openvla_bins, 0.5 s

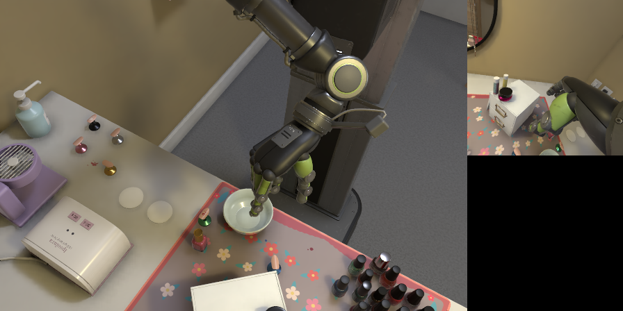R 71 74 676, 2 86 50, -90 23 -36, 48, tips 16 7 114, 17 93 111, 7 50 71, -12 46 64, -26 44 58. Camera 876, 0 -59 -81

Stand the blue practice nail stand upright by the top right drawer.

128 173 208 140 158 121 71 128 138 128 129 116 129 128 128 128 128 128 128 128 128 128
